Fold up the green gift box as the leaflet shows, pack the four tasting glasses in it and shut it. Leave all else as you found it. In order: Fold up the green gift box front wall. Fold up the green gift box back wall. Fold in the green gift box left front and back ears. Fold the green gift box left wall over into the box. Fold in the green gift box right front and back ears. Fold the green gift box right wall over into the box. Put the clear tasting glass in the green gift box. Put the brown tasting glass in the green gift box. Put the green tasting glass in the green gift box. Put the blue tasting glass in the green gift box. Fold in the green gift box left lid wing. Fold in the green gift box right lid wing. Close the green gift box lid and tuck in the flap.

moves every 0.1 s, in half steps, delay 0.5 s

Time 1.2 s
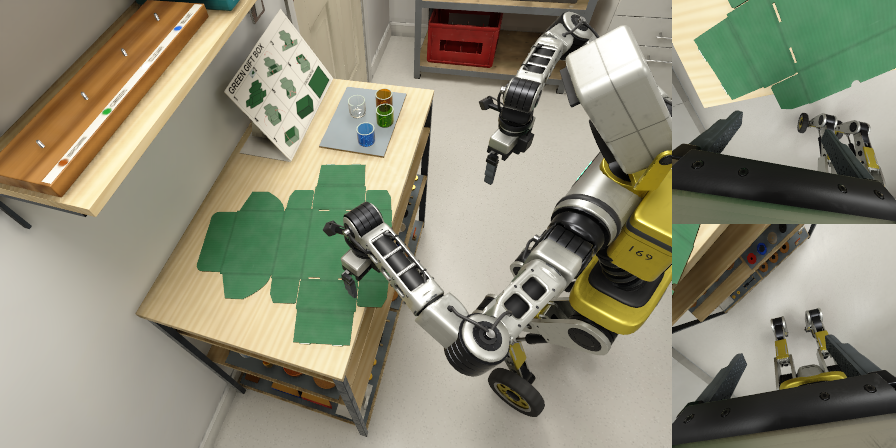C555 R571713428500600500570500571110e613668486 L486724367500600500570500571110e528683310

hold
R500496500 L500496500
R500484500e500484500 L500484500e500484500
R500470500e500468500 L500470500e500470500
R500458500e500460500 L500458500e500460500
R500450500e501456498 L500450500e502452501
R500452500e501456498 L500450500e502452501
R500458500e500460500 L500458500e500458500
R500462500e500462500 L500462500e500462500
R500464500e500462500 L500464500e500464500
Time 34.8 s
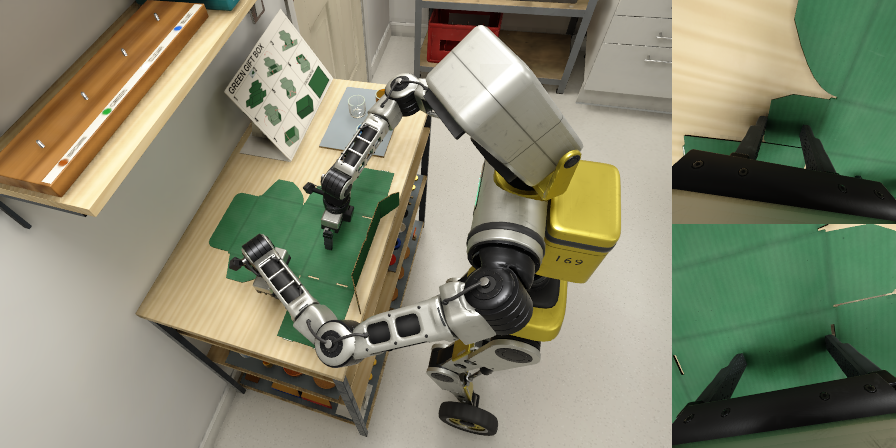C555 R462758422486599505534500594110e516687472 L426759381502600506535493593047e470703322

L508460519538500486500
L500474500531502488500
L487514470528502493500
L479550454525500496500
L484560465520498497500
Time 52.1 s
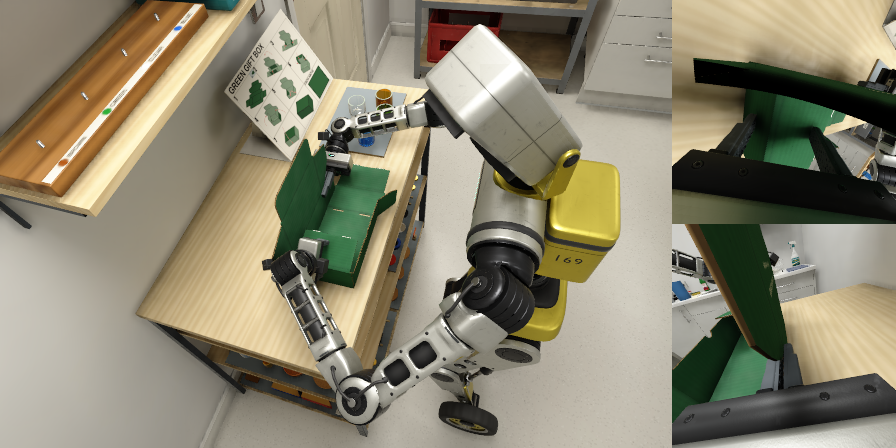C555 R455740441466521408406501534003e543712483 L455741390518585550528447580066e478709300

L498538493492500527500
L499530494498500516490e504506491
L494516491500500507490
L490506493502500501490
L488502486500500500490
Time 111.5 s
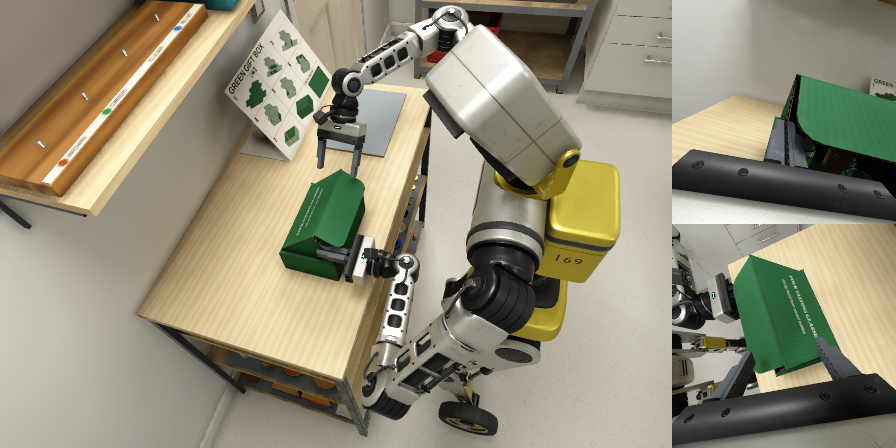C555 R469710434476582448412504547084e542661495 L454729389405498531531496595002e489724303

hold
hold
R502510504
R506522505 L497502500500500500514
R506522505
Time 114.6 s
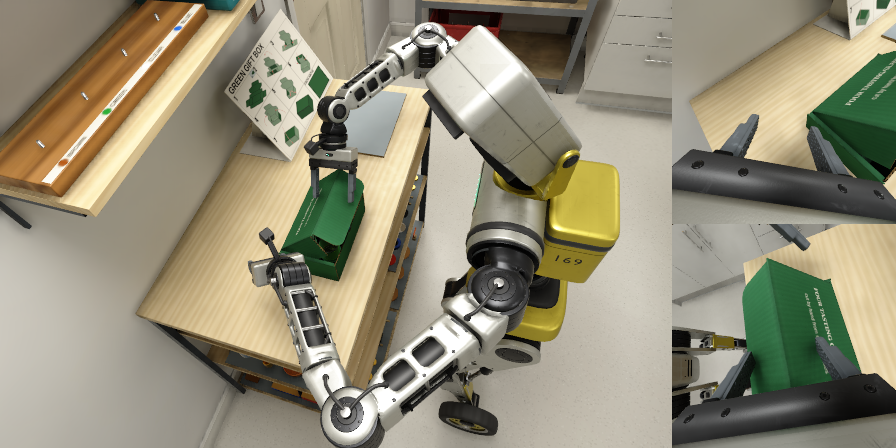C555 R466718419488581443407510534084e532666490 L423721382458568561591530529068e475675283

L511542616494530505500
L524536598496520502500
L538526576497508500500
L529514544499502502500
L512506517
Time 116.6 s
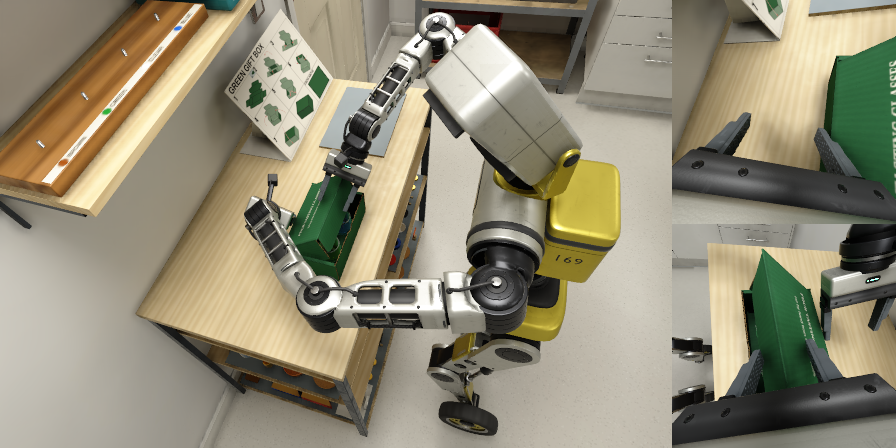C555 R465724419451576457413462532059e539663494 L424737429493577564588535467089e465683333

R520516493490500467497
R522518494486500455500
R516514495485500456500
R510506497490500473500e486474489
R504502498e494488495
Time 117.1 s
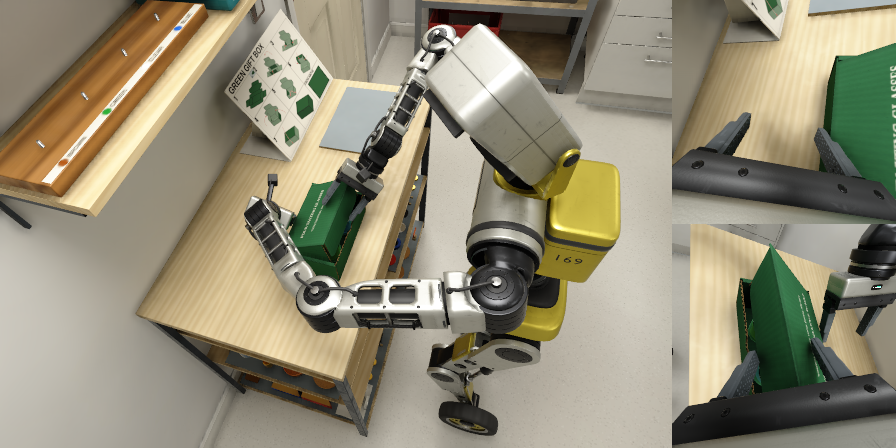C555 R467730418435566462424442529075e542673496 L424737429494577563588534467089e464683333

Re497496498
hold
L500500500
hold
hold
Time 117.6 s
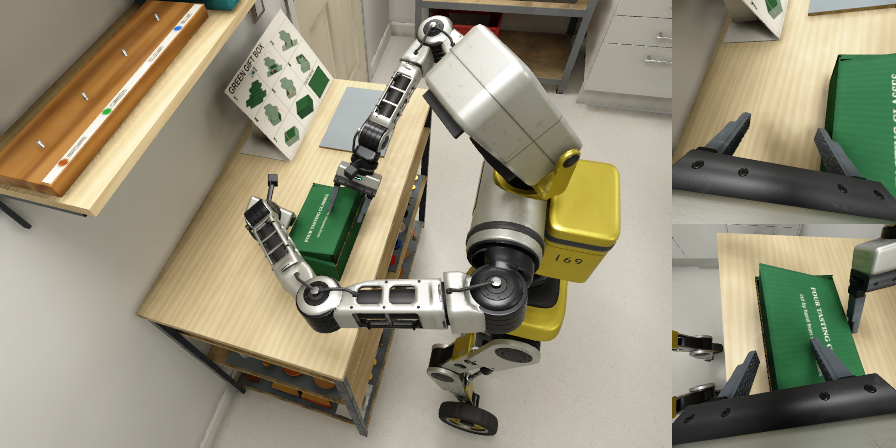C555 R471733417458578454410472533072e538664493 L424737429494577563588534467089e464684333

R508508496496502489500
R513514492492504481500
R513518492493502480500
R512520494493500482500 L500492497
R508518496494500485500 L498450489498502499500
R506508499496500489500 L502412471497504498500
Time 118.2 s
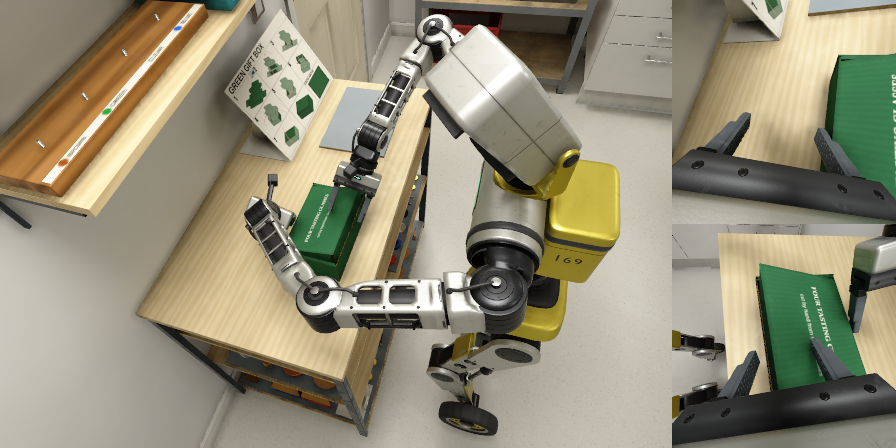C555 R471733417459579454410473534072e538663493 L424737429494577563588534467089e464684333

R506466509 L522422434495502494500
R506426525501502498507e532464514 L544454401493500492500e499460394
R506418555506502502500 L552470387493500492500e509464382
R511434586508500503505 L555474384492500491500
R514450605508500503500 L556478385490498490500
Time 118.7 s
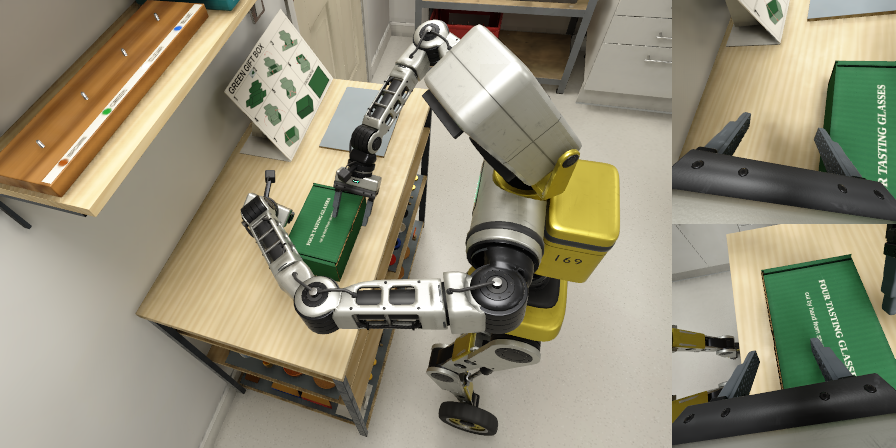C555 R474737415471581450408489536072e536666492 L424732428494577563588534466089e464681332

R514456611509500504506e575496524 L556476385490498490500
R514458611511500506500e570496517 L556476382490500490500
R512462604509502504500e559502512 L553478390492500491500
R508478563e534502505 L535488434
R500494523503500500500 L511498478
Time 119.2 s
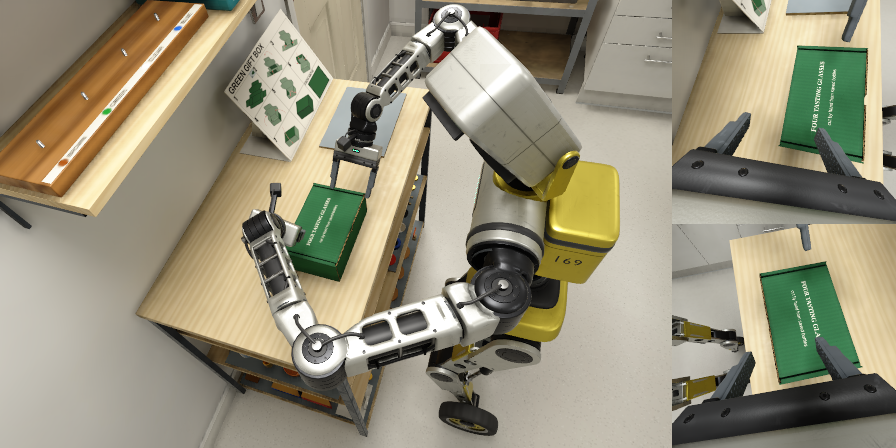C555 R477721430471583453408488537084e547661497 L436717399499582558590526465089e466671305

hold
L499502502
L502500501498500499500
hold
R500500500
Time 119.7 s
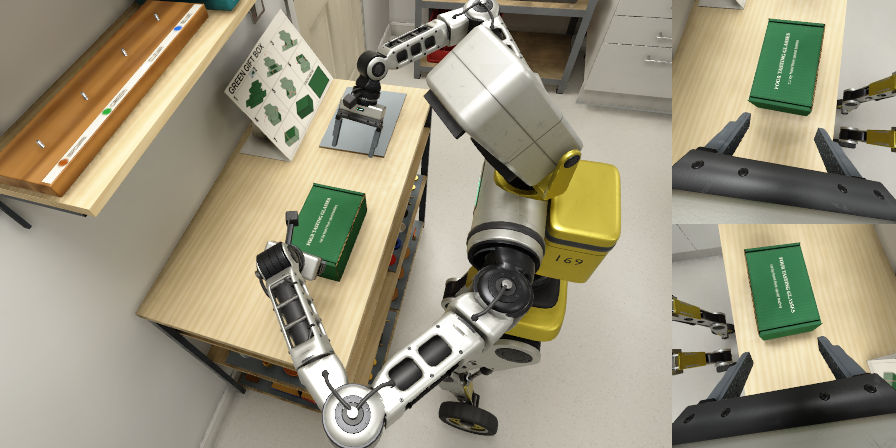C555 R480712453468585458408483536090e565661502 L449712375503585553592519464089e477668281

hold
hold
hold
hold
hold
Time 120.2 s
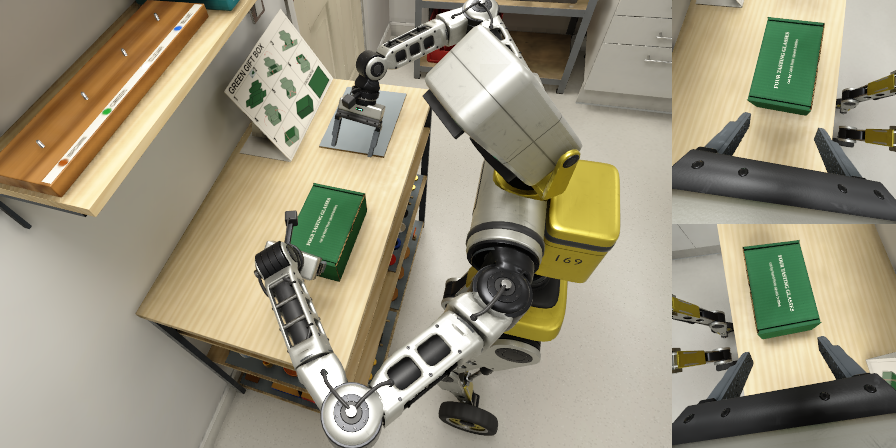C555 R479712454468585459408483536090e564660502 L448712375504585552592517464089e477668281

hold
hold
hold
hold
hold
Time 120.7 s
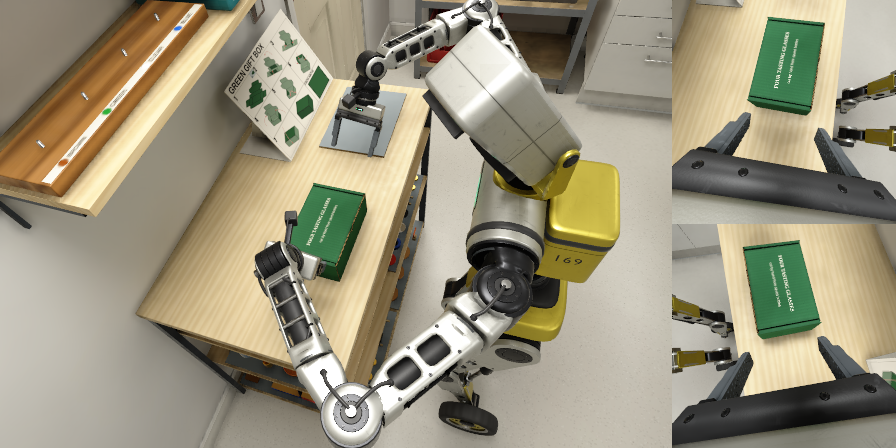C555 R480712454468585459408483536090e564660502 L448712375504585552592517464089e477668281

hold
hold
hold
hold
hold
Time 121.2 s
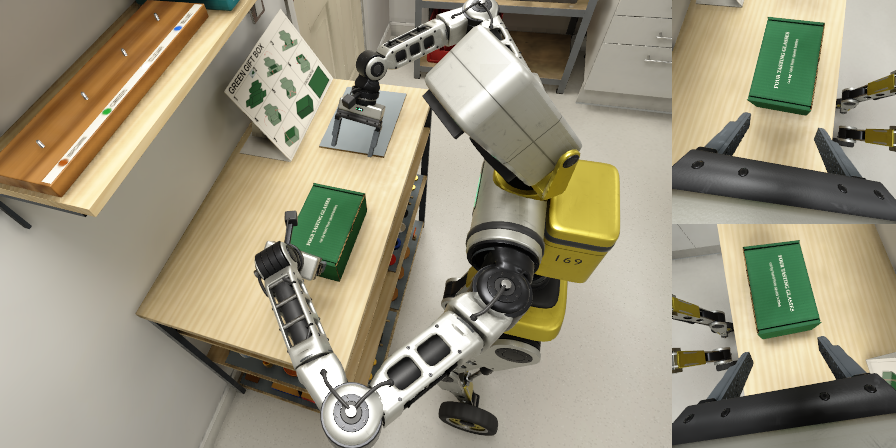C555 R480712454468585459408483536090e564660502 L448712375504585552592517464089e477668281

done
